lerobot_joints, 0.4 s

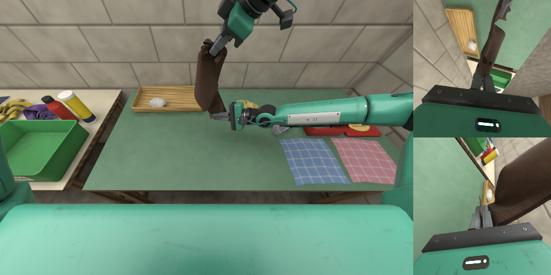R joints 93 47 -119 115 -88 -5 -81, 566 -44 212, 34 87 -34, 45 17 88, 4. L joints 143 -4 -118 86 117 -95 153, 544 -23 496, 35 50 -79, -94 21 -28, 7. Torso joints 681. Base. Head 0 54. Camera 128 -2 661, 58 0 -81, 0 -100 0
{"right_j1.pos": 92.7, "right_j2.pos": 47.0, "right_j3.pos": -118.6, "right_j4.pos": 114.9, "right_j5.pos": -87.9, "right_j6.pos": -4.7, "right_j7.pos": -81.1, "right_grip.pos": 4, "left_j1.pos": 142.9, "left_j2.pos": -4.4, "left_j3.pos": -117.9, "left_j4.pos": 86.2, "left_j5.pos": 117.1, "left_j6.pos": -95.1, "left_j7.pos": 153.0, "left_grip.pos": 6, "t1.pos": 680.6, "forward.pos": 0.0, "left.pos": 0.0, "turn_left.pos": 0.0, "pan.pos": 0.1, "tilt.pos": 54.3}

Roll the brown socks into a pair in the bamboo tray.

{"right_j1.pos": 94.2, "right_j2.pos": 46.5, "right_j3.pos": -120.5, "right_j4.pos": 114.9, "right_j5.pos": -89.7, "right_j6.pos": -6.3, "right_j7.pos": -52.6, "right_grip.pos": 0, "left_j1.pos": 143.3, "left_j2.pos": -1.9, "left_j3.pos": -116.5, "left_j4.pos": 90.6, "left_j5.pos": 115.6, "left_j6.pos": -90.6, "left_j7.pos": 151.0, "left_grip.pos": 5, "t1.pos": 680.5, "forward.pos": 0.0, "left.pos": 0.2, "turn_left.pos": 0.0, "pan.pos": 0.2, "tilt.pos": 54.3}
